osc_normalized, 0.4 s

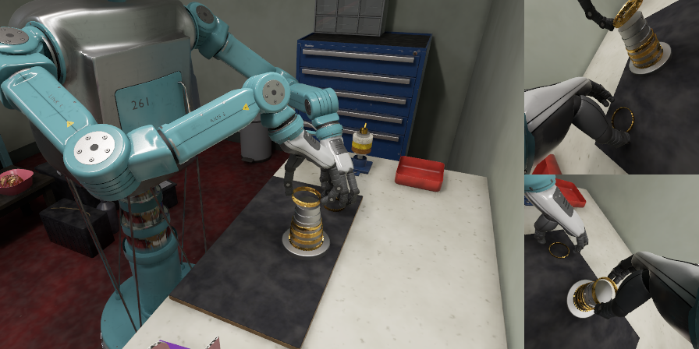R 551 5 145, -10 -5 -99, 90 42 -11, 55, tips 15 10 125, 21 80 125, 4 80 125. L 544 168 50, 0 0 -100, -87 50 0, 69, tips 15 -5 124, 22 -89 126, 5 -89 125. Base. Camera 814 -545 541, -48 71 -50, 83 55 -2

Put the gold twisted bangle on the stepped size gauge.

[0.002, 0.005, -0.001, -0.002, 0.004, 0.005, 0.18, 0.000, 0.000, 0.000, 0.000, 0.000, 0.000, 0.000, 0.000, 0.000, 0.002, 0.007, -0.012, 0.000, 0.000, 0.000, -0.43, 0.000, 0.000, 0.000, 0.000, 0.000, 0.000, 0.000, 0.000, 0.000, 0.000, 0.000, 0.000]
